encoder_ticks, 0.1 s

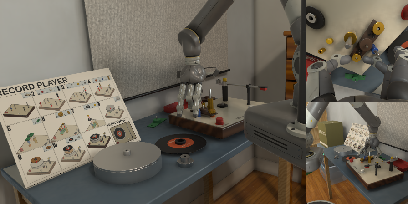R joints 16 31 36 110 -37 56 -123, 546 122 73, -3 2 -100, -76 65 4, 31, tips 0 -29 158, 30 110 168, 0 26 160, -30 109 168. Torso joints 630. Base. Camera -485 604 390, 93 -28 -24, -31 -95 -9
2235,2401,2462,3296,1629,2686,645,31,0,-29,158,30,110,168,0,26,160,-30,109,168,630,0,0,2048

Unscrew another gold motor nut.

2235,2401,2462,3296,1629,2686,645,31,0,-28,158,30,123,158,0,25,160,-30,121,160,630,0,0,2048
